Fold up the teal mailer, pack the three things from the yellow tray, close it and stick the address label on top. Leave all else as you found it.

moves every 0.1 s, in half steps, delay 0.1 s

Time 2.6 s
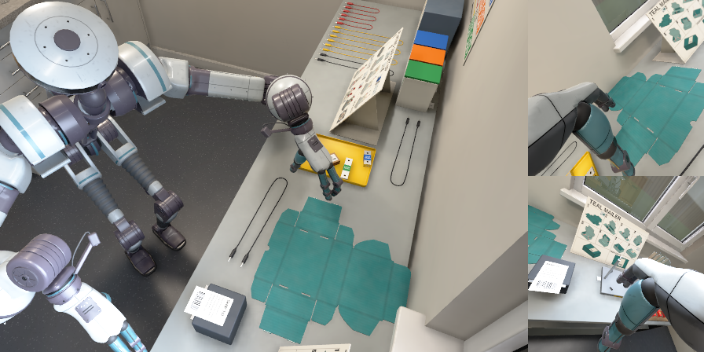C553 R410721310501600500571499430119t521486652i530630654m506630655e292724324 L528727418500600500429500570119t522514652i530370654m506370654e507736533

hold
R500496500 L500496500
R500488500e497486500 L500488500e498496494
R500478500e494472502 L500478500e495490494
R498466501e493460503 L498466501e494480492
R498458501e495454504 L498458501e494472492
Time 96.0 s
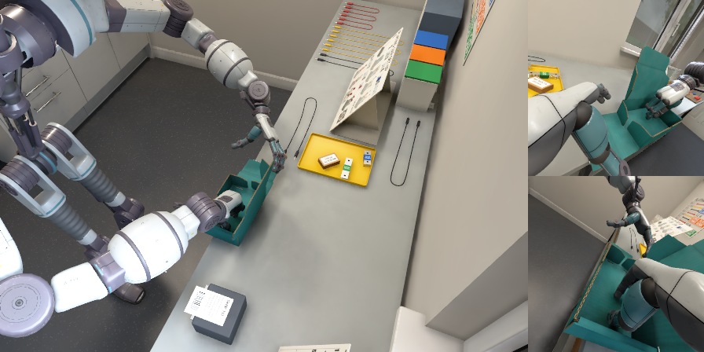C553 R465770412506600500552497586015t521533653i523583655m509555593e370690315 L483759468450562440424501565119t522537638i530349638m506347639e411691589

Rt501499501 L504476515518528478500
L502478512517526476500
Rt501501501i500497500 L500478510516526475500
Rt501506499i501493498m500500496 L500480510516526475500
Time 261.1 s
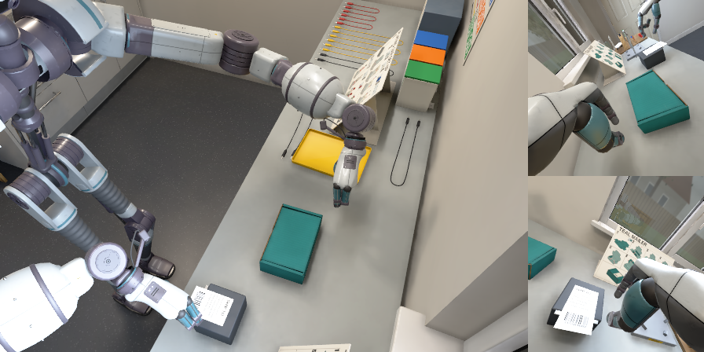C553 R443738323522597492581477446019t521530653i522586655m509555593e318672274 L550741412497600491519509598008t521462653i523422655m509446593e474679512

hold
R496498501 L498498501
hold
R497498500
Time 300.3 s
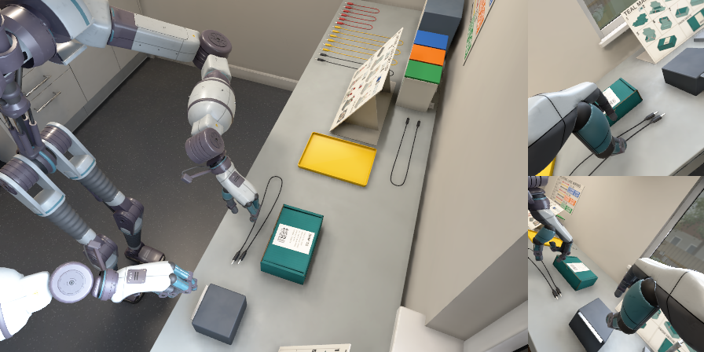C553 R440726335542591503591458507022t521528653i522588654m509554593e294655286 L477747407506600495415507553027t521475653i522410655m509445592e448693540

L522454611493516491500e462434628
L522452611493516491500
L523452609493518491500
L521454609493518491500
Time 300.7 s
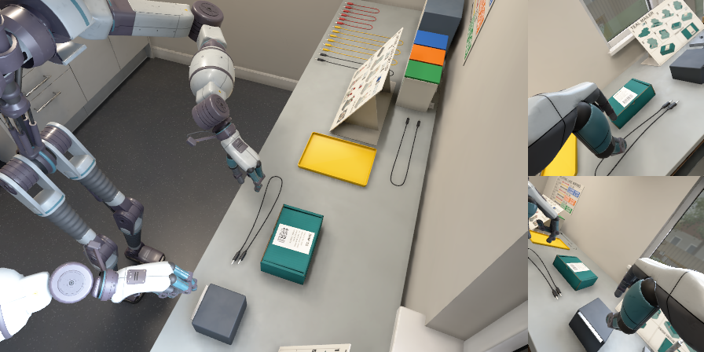C553 R440726335542591503590458507022t521528653i522588654m509554593e294655286 L481737429512599489422517561027t521475653i522410655m509445592e441680566

L521454609493516491500
L520458599494514492500
L514472563496508495500
L506490523499504498500
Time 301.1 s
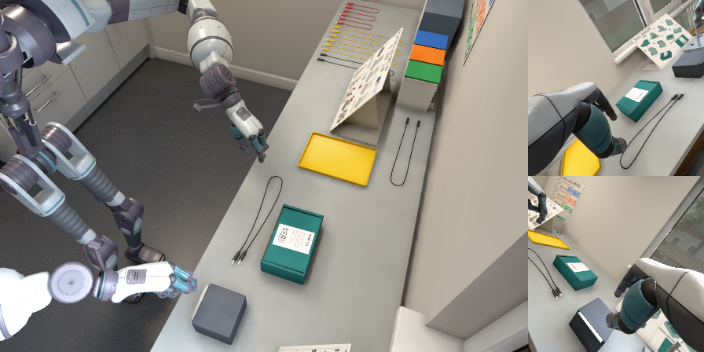C553 R440726335542591503591458507022t521528653i522588654m509554593e294655286 L485728450518597483431525568027t521475653i522410655m509445592e427665588

hold
L503502498500500500500
hold
hold
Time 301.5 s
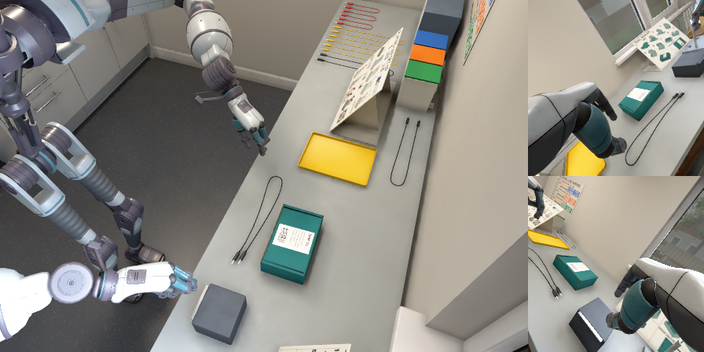C553 R440726335542591503591458507022t521528653i522588654m509554593e294655286 L486727453518597482433526569027t521475653i522410655m509445592e425663590

hold
hold
hold
hold
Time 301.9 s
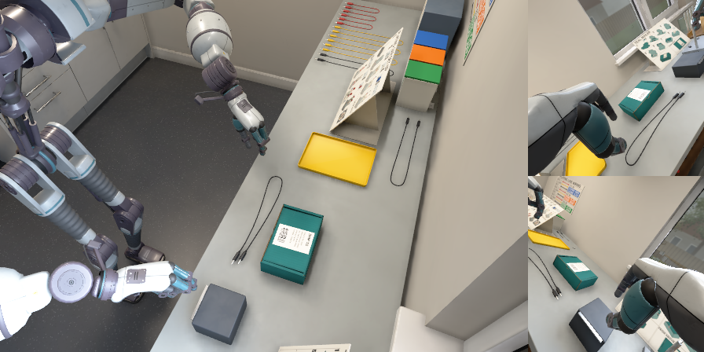C553 R440726335542591503591458507022t521528653i522588654m509554593e294655286 L486727453518597482433526569027t521475653i522410655m509445592e425663591

hold
hold
hold
hold
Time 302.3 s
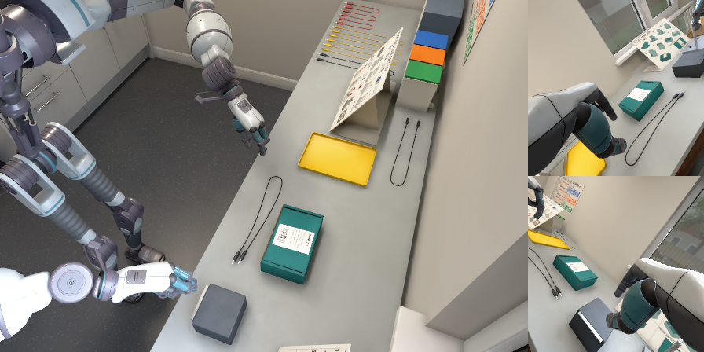C553 R440726335542591503591458507022t521528653i522588654m509554593e294655286 L486727453518597482433526569027t521475653i522410655m509445592e425663591

hold
hold
hold
hold
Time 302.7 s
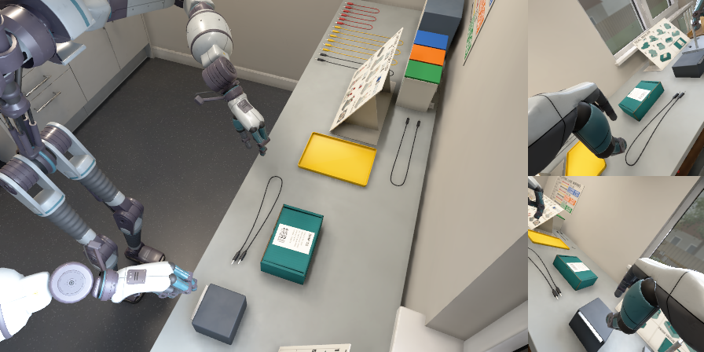C553 R440726335542591503591458507022t521528653i522588654m509554593e294655286 L486727453518597482433526569027t521475653i522410655m509445592e425663591

done
